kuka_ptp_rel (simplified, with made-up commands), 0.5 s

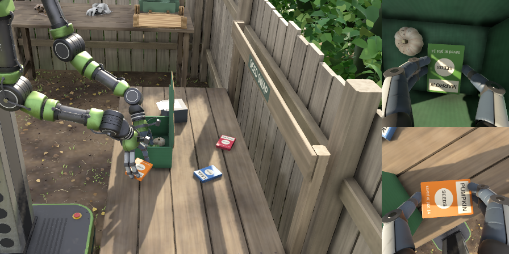R joints 7 -8 89 37 -55 85, 497 -242 91, 32 -19 -93, -43 -90 4, 90, tips 0 -54 146, 12 50 147, -12 57 147. L joints -27 14 55 39 -44 87, 530 -36 38, 30 5 -95, -1 -100 -6, 62, tips 0 40 145, 12 -37 146, -12 -42 147. Torso joints 809. Base. Camera 516 -1494 1048, 11 85 -52, 99 -9 6

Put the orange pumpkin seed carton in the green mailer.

R: GRIP(75.9)
L: PTP_REL {A1 -0.05, A2 0.34, A3 -0.73, A4 0.24, A5 0.33, A6 -0.30}
L: GRIP(68.7)
L: SET_thumb({thumb_x 0.0, thumb_y 13.5, thumb_z 1.0})
L: SET_index({index_x 0.0, index_y -7.2, index_z -2.2})
L: SET_middle({middle_x 0.0, middle_y -16.4, middle_z 1.5})
